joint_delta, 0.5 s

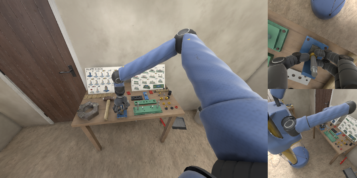R joints 106 22 -122 112 -60 5 72, 668 -42 841, -1 2 -100, -27 96 2, 10, tips 0 -19 159, 15 15 161, -15 13 160. Torso joints 674. Base. Head -14 38. Camera 141 -25 1502, 76 -19 -62, -24 -97 0

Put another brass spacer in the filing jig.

R500500500499500501500526t500486500i500515499m500514500 B500500500
